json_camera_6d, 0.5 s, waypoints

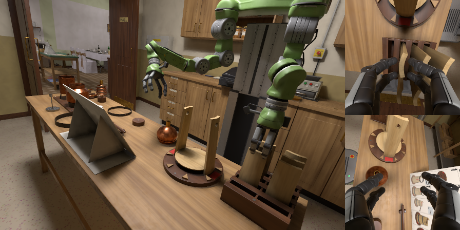R -83 -115 886, 8 96 -28, -59 -18 -79, 83, tips 18 -50 147, 18 50 147, -18 50 147, -18 -50 147. L 296 120 592, -15 94 31, 63 -15 76, 21, tips 18 19 147, 18 -18 146, -18 -19 147, -18 19 147. Base. Camera 484, 11 -93 -35
{"right": {"position": [-0.083, -0.115, 0.886], "rotation": [0.801, -0.230, -0.552, -0.593, -0.179, -0.785], "gripper": 0.083, "thumb": [0.018, -0.050, 0.147], "index": [0.018, 0.050, 0.147], "middle": [-0.018, 0.050, 0.147], "ring": [-0.018, -0.050, 0.147]}, "left": {"position": [0.296, 0.120, 0.592], "rotation": [-0.764, -0.305, 0.569, 0.629, -0.153, 0.762], "gripper": 0.021, "thumb": [0.018, 0.019, 0.147], "index": [0.018, -0.018, 0.146], "middle": [-0.018, -0.019, 0.147], "ring": [-0.018, 0.019, 0.147]}, "base": [0.000, 0.000, 0.000]}

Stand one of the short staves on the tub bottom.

{"right": {"position": [-0.083, -0.114, 0.886], "rotation": [0.801, -0.231, -0.552, -0.593, -0.179, -0.785], "gripper": 0.083, "thumb": [0.018, -0.051, 0.147], "index": [0.018, 0.050, 0.147], "middle": [-0.018, 0.049, 0.147], "ring": [-0.018, -0.050, 0.147]}, "left": {"position": [0.295, 0.130, 0.595], "rotation": [-0.766, -0.302, 0.568, 0.627, -0.152, 0.764], "gripper": 0.020, "thumb": [0.018, 0.016, 0.147], "index": [0.018, -0.017, 0.146], "middle": [-0.018, -0.016, 0.147], "ring": [-0.018, 0.016, 0.147]}, "base": [0.001, 0.001, 0.000]}
